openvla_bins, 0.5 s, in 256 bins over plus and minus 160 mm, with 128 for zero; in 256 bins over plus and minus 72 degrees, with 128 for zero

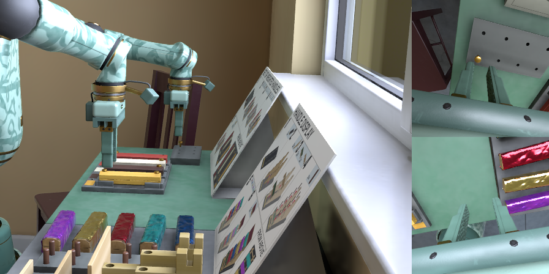R -193 43 1374, -3 98 21, -2 21 -98, 39. L -78 -18 1974, -4 98 20, -2 20 -98, 22. Camera 460, 4 -98 -21

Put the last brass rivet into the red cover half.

128 128 128 128 128 128 90 131 133 133 129 128 128 51
